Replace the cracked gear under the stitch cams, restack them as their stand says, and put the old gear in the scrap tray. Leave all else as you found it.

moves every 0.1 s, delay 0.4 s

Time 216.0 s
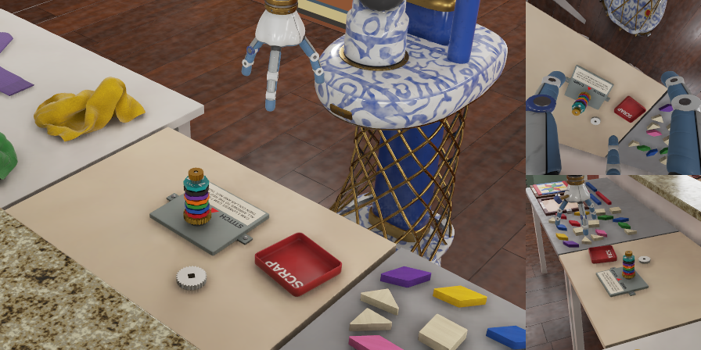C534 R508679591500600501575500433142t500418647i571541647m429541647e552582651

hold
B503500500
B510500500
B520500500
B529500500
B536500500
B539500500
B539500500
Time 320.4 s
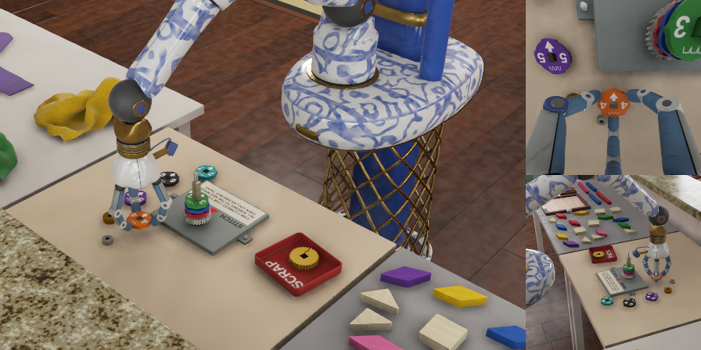C534 R443733560500600500532500405042t500471646i526515646m475515646e493622600

R539468509
R542477510
R537491509
R527504506
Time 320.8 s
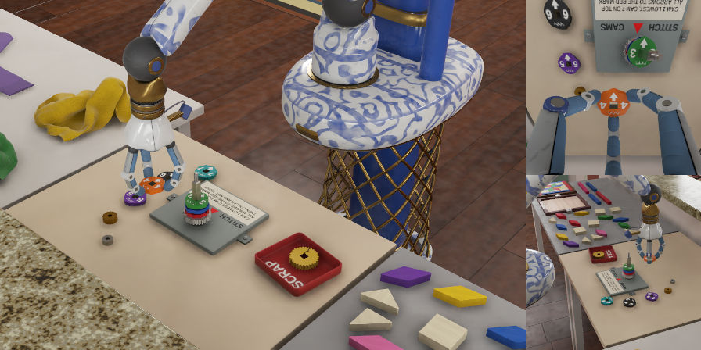C534 R451714562499600499532500405042t500471646i526515646m475515646e502607606

R514508503
R505505501
R501502500
hold
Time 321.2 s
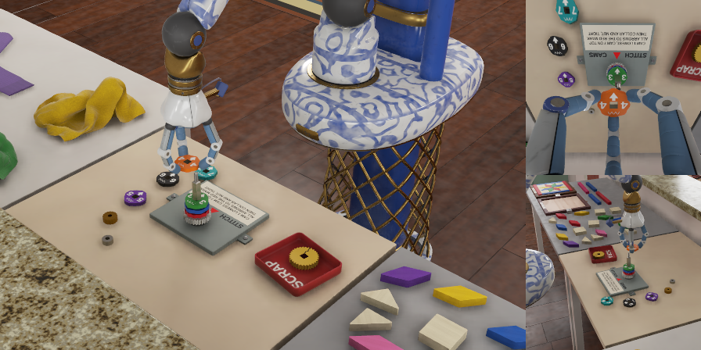C534 R467706566499600499532500405042t500471646i526515646m475515646e513595612

hold
hold
R500505501
R500511501
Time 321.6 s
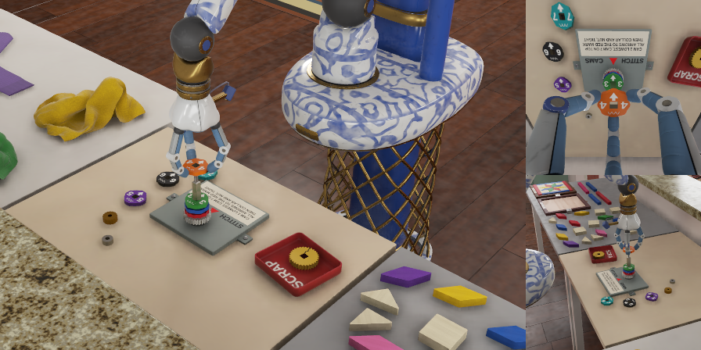C534 R470708566500600500532500405042t500471646i526515646m475515646e515595612

R499514501
R499514500
R500512500
R500512500t500511496i485492494m516491493e499505493
R500520500t500504499i495497498m505497498
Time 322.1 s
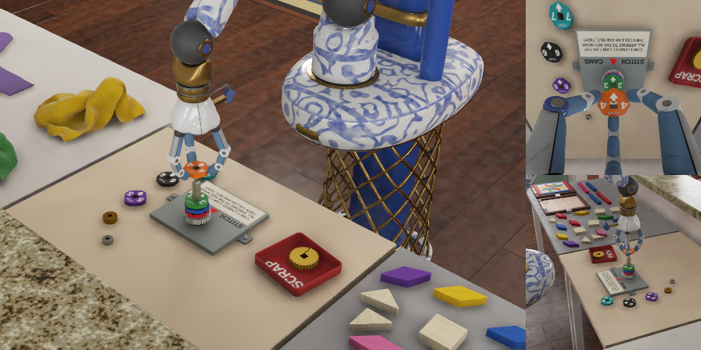C534 R470710566500600500532500405042t500471646i526515646m475515646e514596611

R500529500t500499500i501500500m499500500
R500523501t500499500i501501500m499501500
R500511501t500498500i501501500m499501500
Rt500498500i501501500m498501500
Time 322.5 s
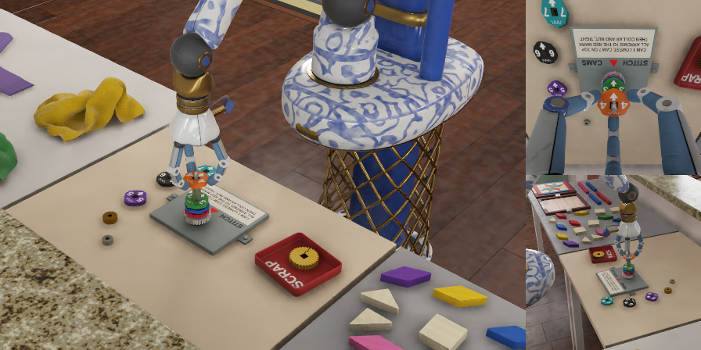C534 R470716567500600500532500405042t500471646i526515646m475515646e512598609

Rt500495500i504502500m495502500
Ri504503500m495502500
Rt500496500i503502500
R500498500t500497500i502501500m498501500
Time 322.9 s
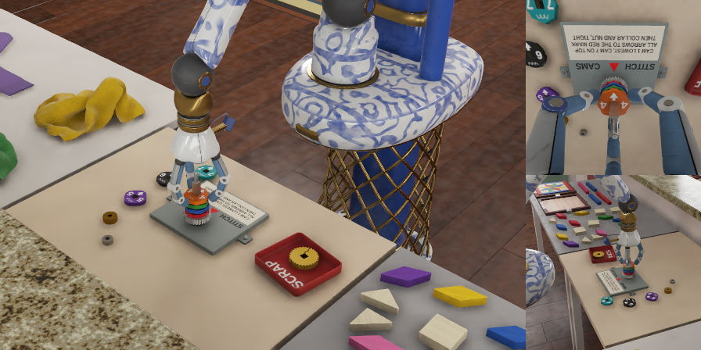C534 R470725567500600500532500405046t500469646i528516646m473516646e509602605

R500487500
R500475500m499501500
R501464500
R499459501
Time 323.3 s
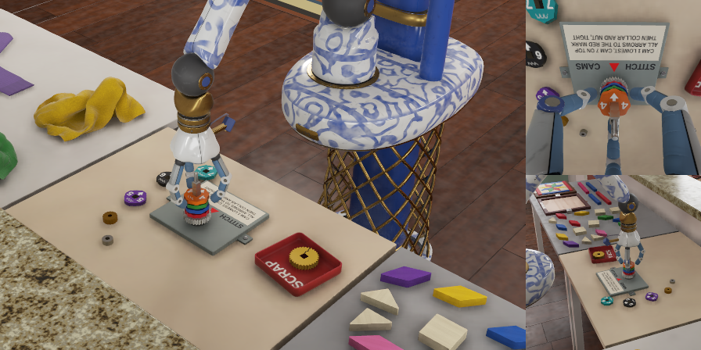C534 R470725567500600500532500405056t500464646i531518646m469518647e509602605

R492465505
R483476510
R471491517
R463504523
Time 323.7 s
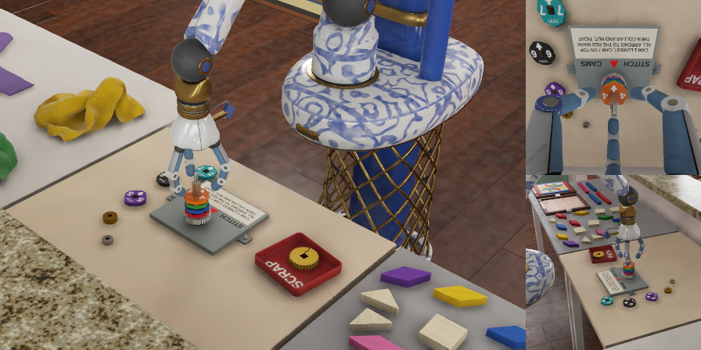C534 R470716567500600500532500405058t500463646i532518646m468519647e513598609

R461516524
R463523523
R466528521
R469532519
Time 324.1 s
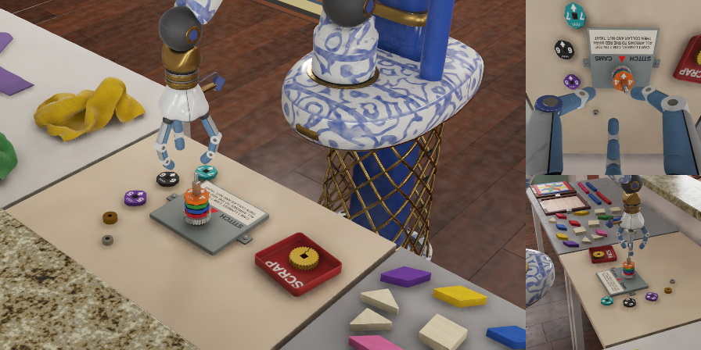C534 R463705571500600500532500405059t500463646i532518646m467519647e512595615

R474538516
R480540513
R487537508e483523492
R494531504
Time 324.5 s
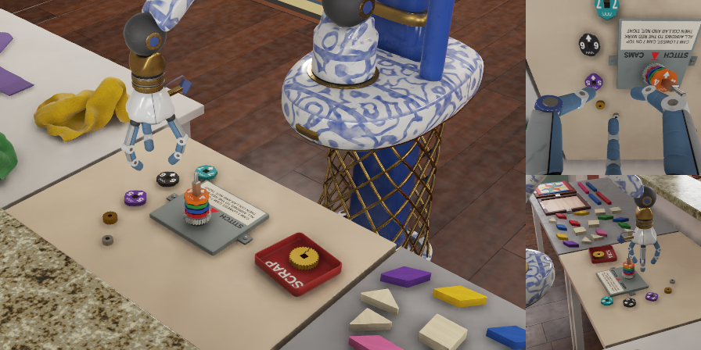C534 R447714581501600500532500405059t500463646i532518646m467519647e501601615

R498519501
R500508501
R500503500
hold
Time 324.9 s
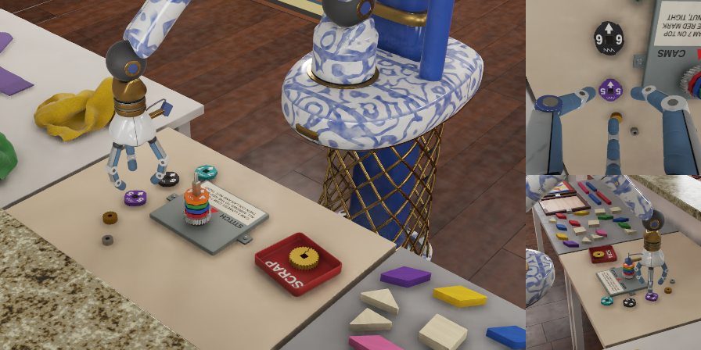C534 R438731586501600500532500405059t500463646i532518646m467519647e490612613

hold
hold
hold
R500504500
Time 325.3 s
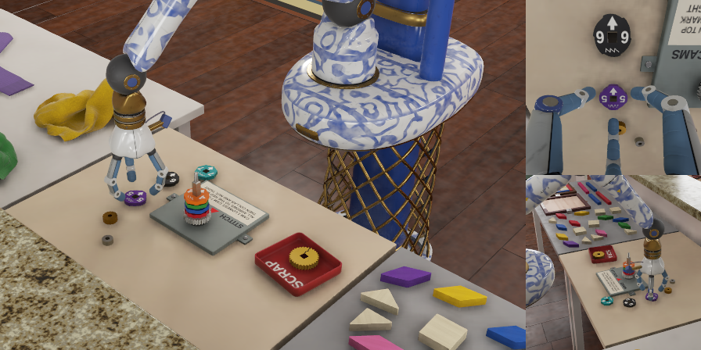C534 R438736587500600500532500405059t500463646i532518646m467519647e489615612

R499508499501499500500t500502500i499499500m502499500
R499510499t500503500i495497499m505497499
R500509499500500500500t500501500i499499500m502499500
R500507500t500504500i496498500m504498500
R499504500t500504501m503498501
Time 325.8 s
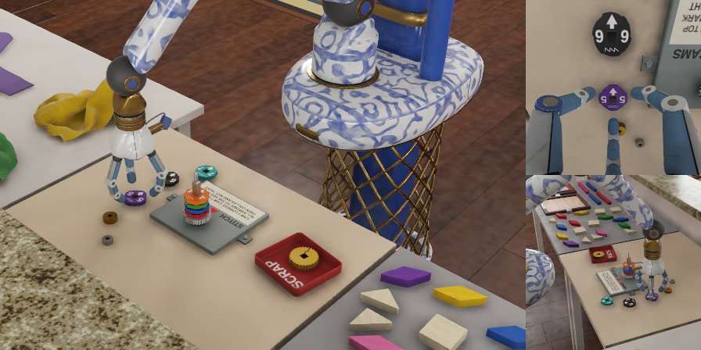C534 R438737587500600500532500405059t500463646i532518646m467519647e488615612

Rt500504500m504498500
R500500500t500504500i497498500m504497500
Rt500504500i497498501
Rt500502500i498499500m503498499
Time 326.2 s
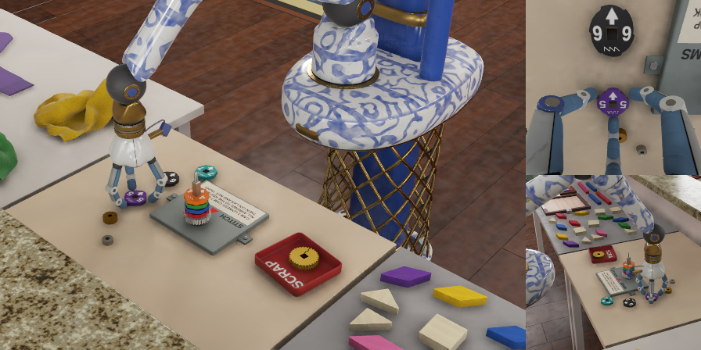C534 R437741586500600500532500405051t500466646i529517646m471517646e487618611

R500499500t500508497i490494496m511494495
R500494500t500514494i482490492m519489491
R501487500t500516494i480489491m520488491
R503476499
R506466496
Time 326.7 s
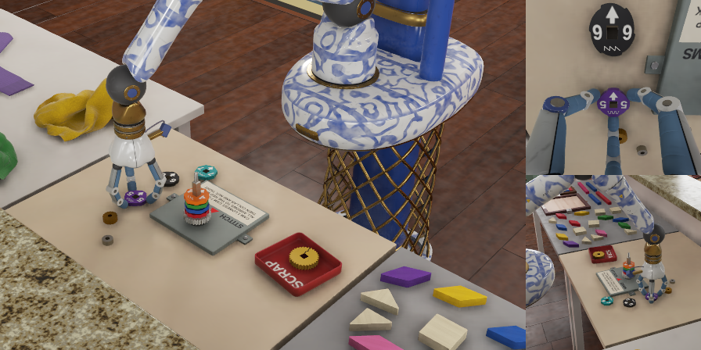C534 R437741586500600500532500405045t500469647i527515647m474515647e487618611

R513460492
R520459488
R526463485
R529466482
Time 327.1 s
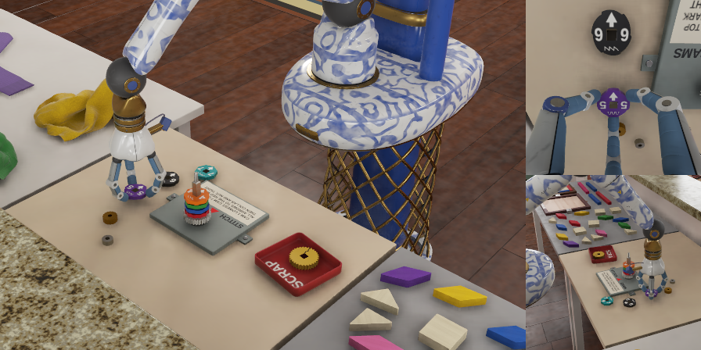C534 R438737586500600500532500405042t500471646i525514646m475514646e489615612

R533470480
R536474479
R537480478
R537486477
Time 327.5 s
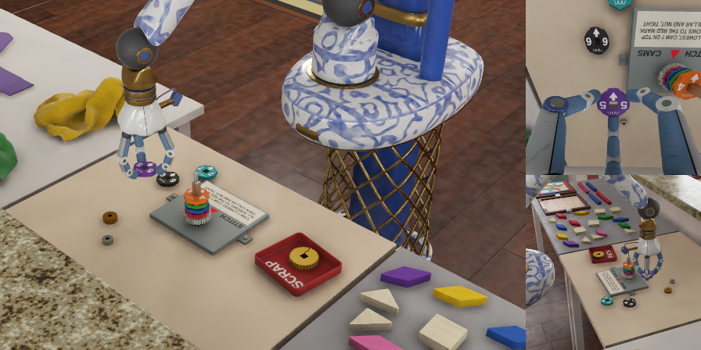C534 R445719581500600500532500405042t500471646i525514646m475514646e499604614

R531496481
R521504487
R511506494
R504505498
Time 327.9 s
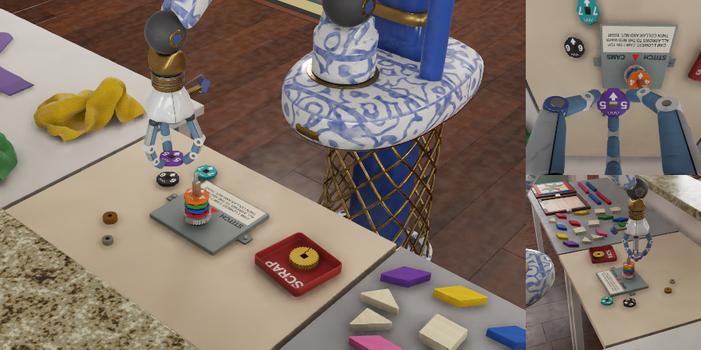C534 R460708572499600500532500405042t500471646i525514646m475514646e510596614

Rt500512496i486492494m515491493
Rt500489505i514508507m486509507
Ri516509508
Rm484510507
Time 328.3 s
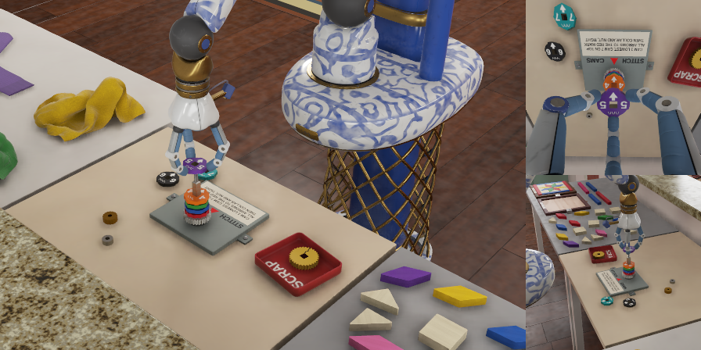C534 R470708566500600501532501405042t500471646i525514646m475514646e515595612

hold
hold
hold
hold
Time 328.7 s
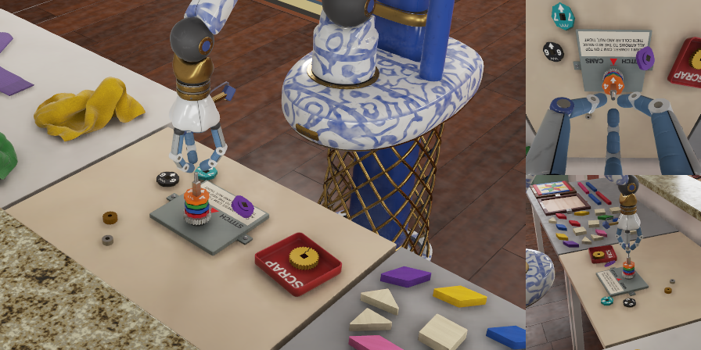C534 R470709566500600501532501405025t500477645i517510644m483510644e515595612

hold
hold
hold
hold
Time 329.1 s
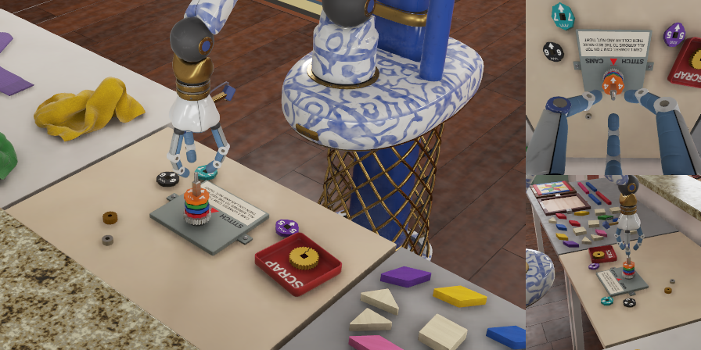C534 R470709566500600500532500405038t500473647i523513646m476514646e515595612

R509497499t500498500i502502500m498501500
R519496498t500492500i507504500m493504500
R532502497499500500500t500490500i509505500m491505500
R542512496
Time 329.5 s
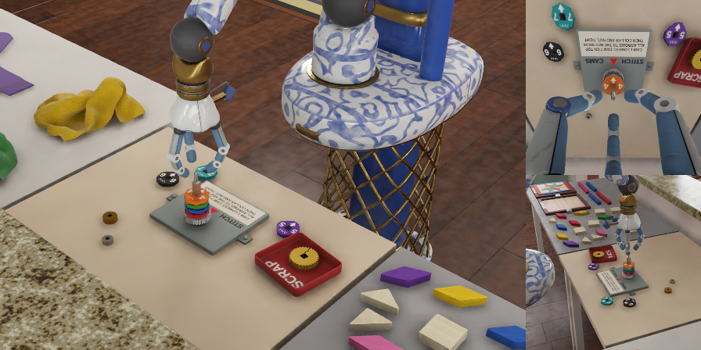C534 R470709566500600500532500405039t500473647i524513646m476514646e515595612

R546518496m496502500
R547522496
R546525496
R544527496
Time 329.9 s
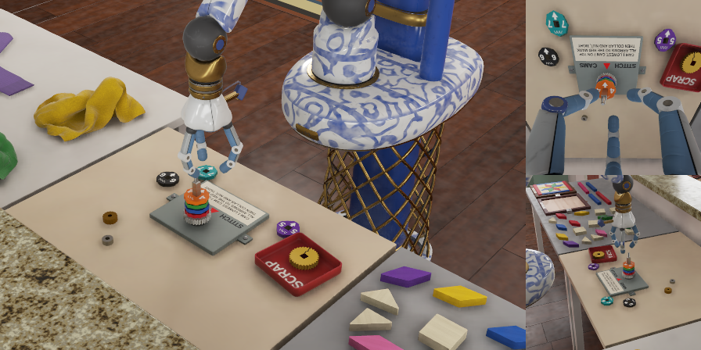C534 R478708566500600500532500405051t500466647i528516646m471517646e519593613

R541530496
R537532497
R527532497
R517528498
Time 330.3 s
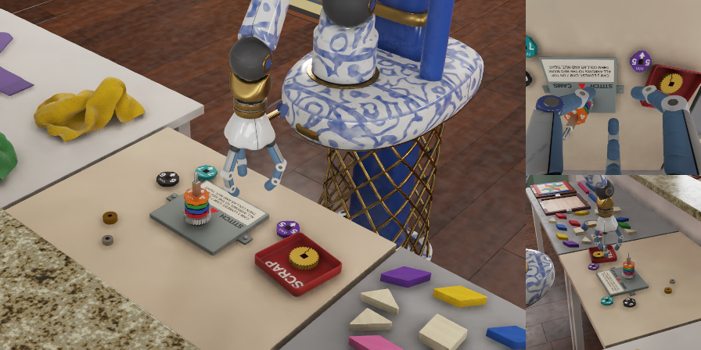C534 R495716564499600500532500405059t500462647i533519646m468519646e525593609

R508518500
R502508500
hold
R499501500
